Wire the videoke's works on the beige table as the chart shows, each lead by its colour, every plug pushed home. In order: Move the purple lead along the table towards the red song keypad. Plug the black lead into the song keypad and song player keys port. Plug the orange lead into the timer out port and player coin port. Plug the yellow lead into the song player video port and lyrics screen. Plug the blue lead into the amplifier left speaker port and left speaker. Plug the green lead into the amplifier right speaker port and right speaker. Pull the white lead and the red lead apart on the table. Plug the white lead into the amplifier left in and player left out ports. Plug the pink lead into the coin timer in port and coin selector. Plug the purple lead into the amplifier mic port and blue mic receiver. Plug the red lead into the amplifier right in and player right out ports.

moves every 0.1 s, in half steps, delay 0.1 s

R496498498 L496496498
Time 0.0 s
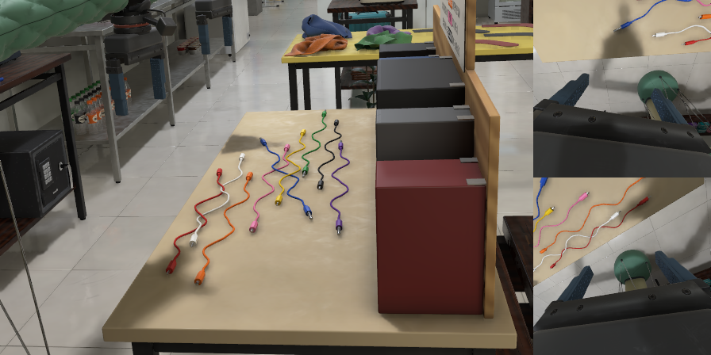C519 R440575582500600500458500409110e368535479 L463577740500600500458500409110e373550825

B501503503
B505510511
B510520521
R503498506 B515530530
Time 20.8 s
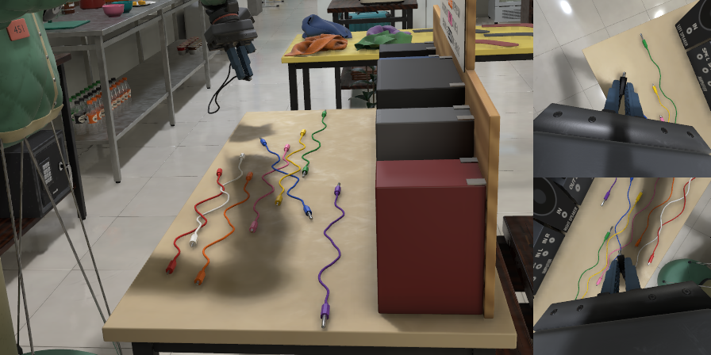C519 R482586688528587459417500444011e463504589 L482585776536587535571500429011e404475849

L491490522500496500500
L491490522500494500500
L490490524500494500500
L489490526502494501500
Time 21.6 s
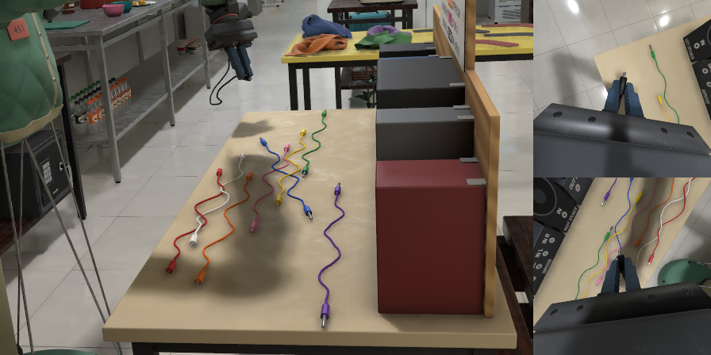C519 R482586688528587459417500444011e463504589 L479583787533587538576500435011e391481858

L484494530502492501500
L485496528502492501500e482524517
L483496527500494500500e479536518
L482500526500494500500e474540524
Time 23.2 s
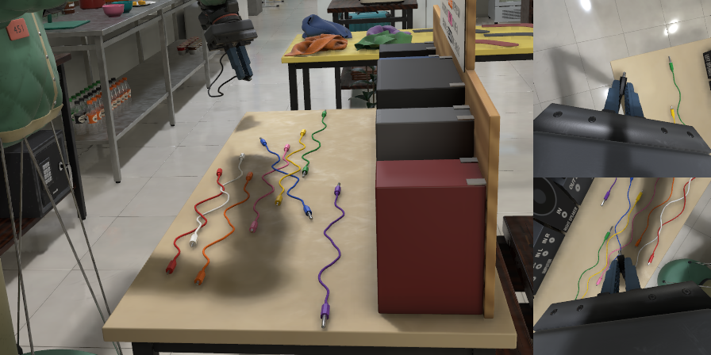C519 R482586688528587459417500444011e463504589 L470588799528587542583501444011e376519871

L500508482e514564503
L501508478501504498500e521562500
L501508478500504500500
L502504474500504500500
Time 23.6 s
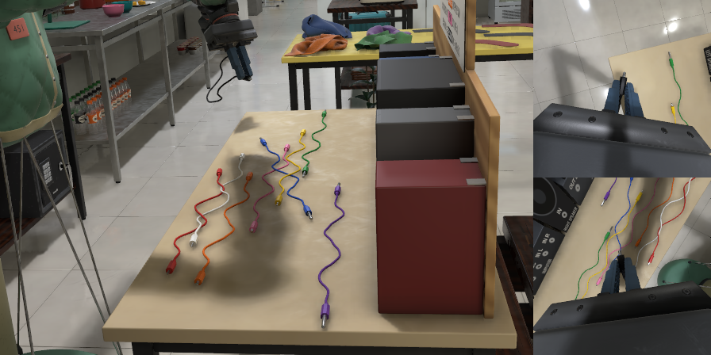C519 R482586688528587459417500444011e463504589 L471590796528587541582500443011e378527871

Re503504508 L504504471500506500500e526554493
L505504469501506498500e531544494
L507502465501508498500
L507504456500510500500
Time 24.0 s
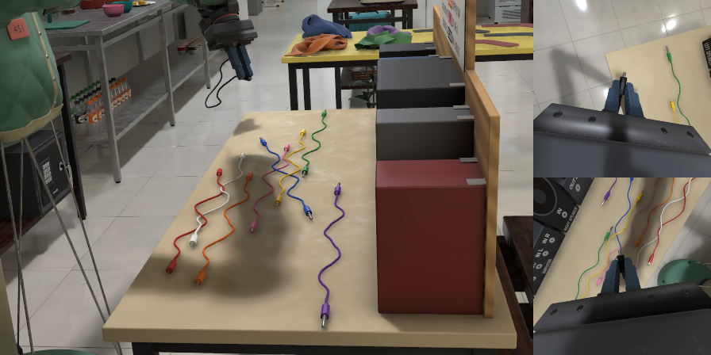C519 R482586688528587459417500444011e463504589 L472591792530587540580500440011e381535871

L509500457500508500500e543542487
L508498463500508500500e535528489
L509494462500508500500e537524490
L508494463500508500500e535524489
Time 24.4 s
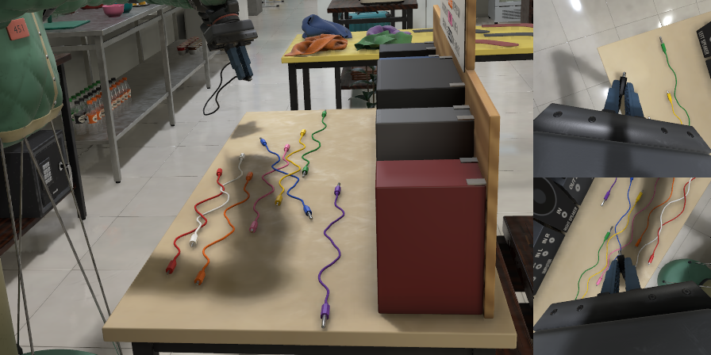C519 R482586688528587459417500444011e463504589 L474592784532587538576500435011e388543868

L507494465500508500500e537520486
L508494463500510500500e538518484
L508490463500508500500e536514487
L508490463498508499500e535510485
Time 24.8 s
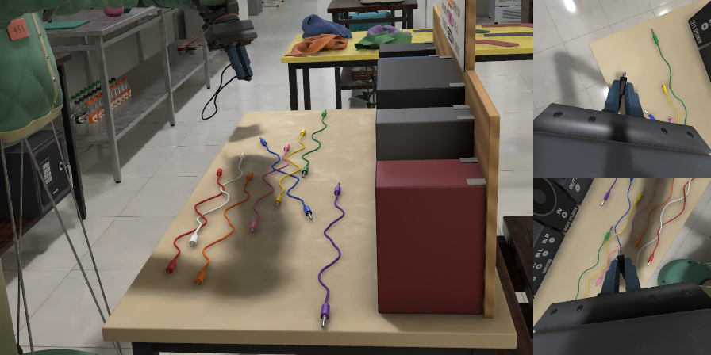C519 R482586688528587459417500444011e463504589 L476592776535587536572501430011e397547865

L506490467498508499500e530510486
L505488469500508500500e529512488
L505488469500508500500e533504486
L506488472500508500500e530502486
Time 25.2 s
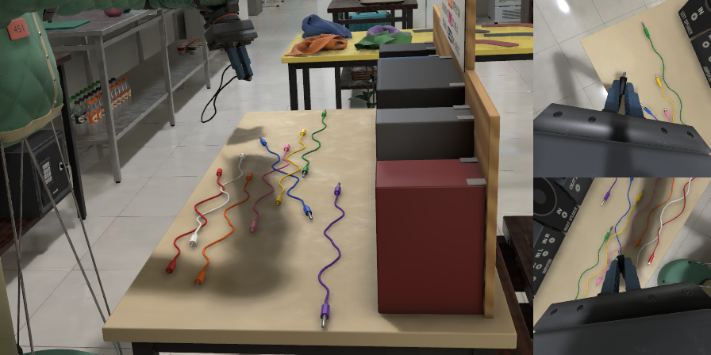C519 R482586688528587459417500444011e463504589 L478590770536587534568500427011e401548863

L505488473500506500500e526504489
L504488475500506500500e523504490
L503490477501506498500e524498488
L502490479501506498500
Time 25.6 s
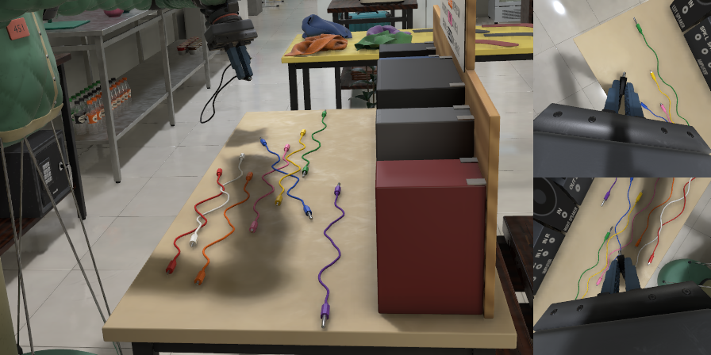C519 R482586688528587459417500444011e463504589 L479589765538587532564500424011e407548861

L503488481500504500500
L502490483500504500500
L501490485500504500500e515494492
L499492488
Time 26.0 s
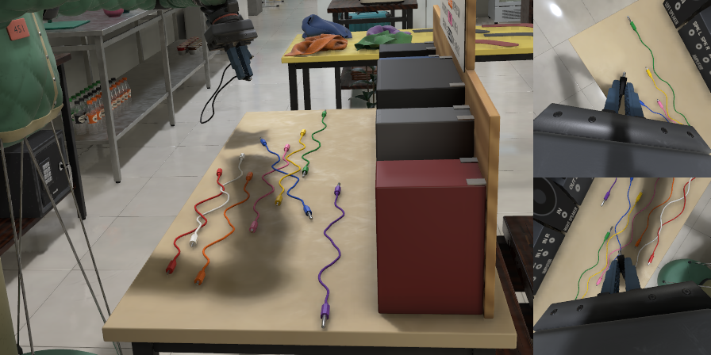C519 R482586688528587459417500444011e463504589 L480587761539587531562500421011e410548859

L498492490500502500500
L497494492
L499494493
hold
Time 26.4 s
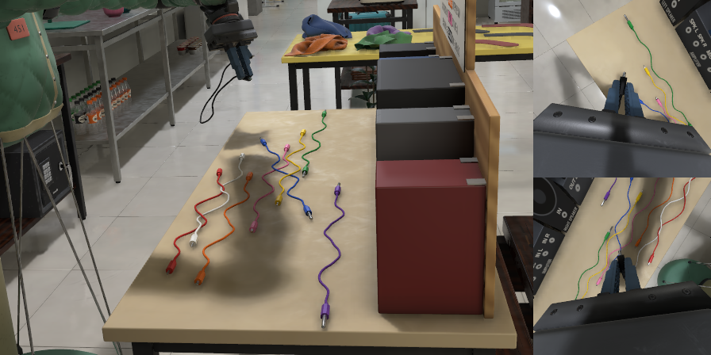C519 R482586688528587459417500444011e463504589 L481586759540587530560500420011e412547858

hold
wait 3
L497496496
hold
L499498497
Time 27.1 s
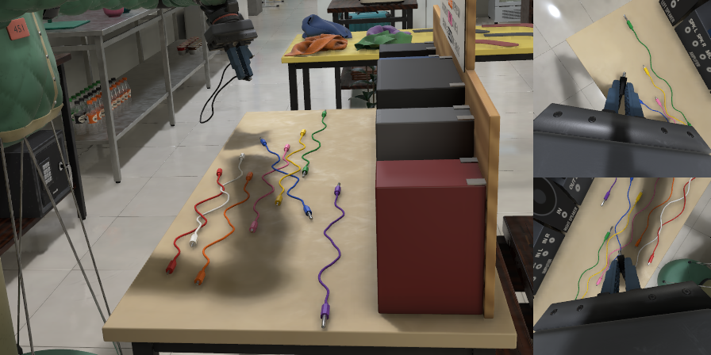C519 R482586688528587459417500444011e463504589 L481586759540587530560500420011e413547858

L499498497
hold
hold
R500498475500496500500 L502498474500504500500
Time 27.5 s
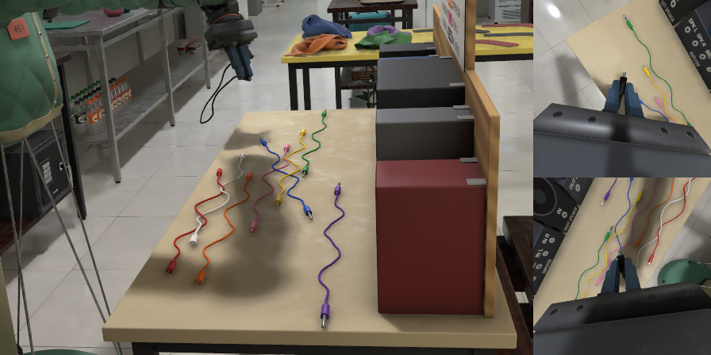C519 R482586688528587459417500444011e463504589 L481587758540587530560500420011e413547858

R505500448500492500500 L508498446500508500500
R511502415500488500500 L514500413500510500500
R513504394500486500500 L519502392500512500500e597538432
R514504388500486500500 L520504384500514500500e600534422
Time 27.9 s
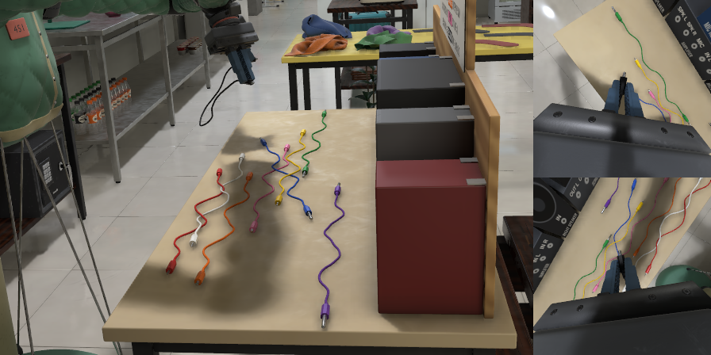C519 R484587676530587460421500439011e460503579 L483587746541587528556500417011e423551851

R513504389500484500500 L520504384501516498500e597530415
R514504388500484500500 L521504382501516498500e599508412
R513502389500484500500 L520504384500516500500e594478416
R511504388500484500500 L520502384498516499500e588468415
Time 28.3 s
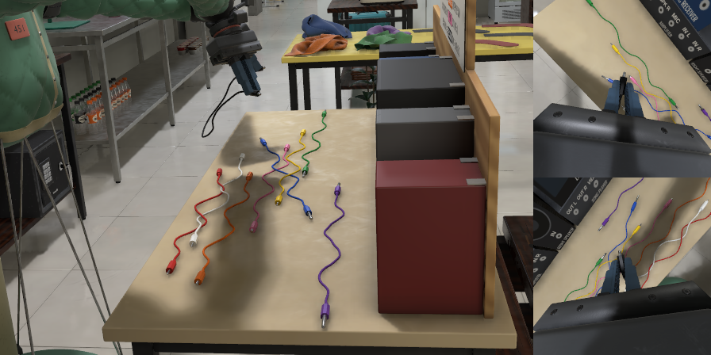C519 R487589653534587464428500431011e451502557 L488589723544586524547501412011e443556834

R512504387500484500500 L521504382498516499500e584470406
R513504385498484499500 L522504381498516499500e578472403
R515502386499484497500 L521502382500516500500e572486398
R514504388501484498500 L520504384499514502500e564502396
